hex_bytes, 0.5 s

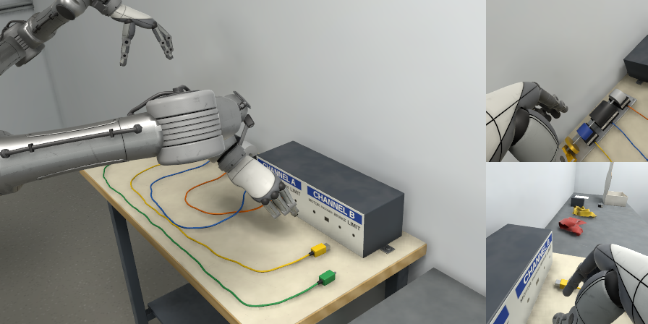R 45 622 978, 44 86 25, 49 0 -87, 14, tips 15 29 134, 17 72 135, 7 47 80, -11 43 71. L -288 385 1383, 0 100 0, -93 0 -37, 104, tips 9 10 133, 25 -112 135, 7 -113 135, -11 -113 131. Camera 703, -4 46 89, 100 8 0

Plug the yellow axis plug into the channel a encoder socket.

72FB2F95B7F77FF815DD18008008008008008008008008008008008008017FF800800800800000800800800800800800800800800800800800
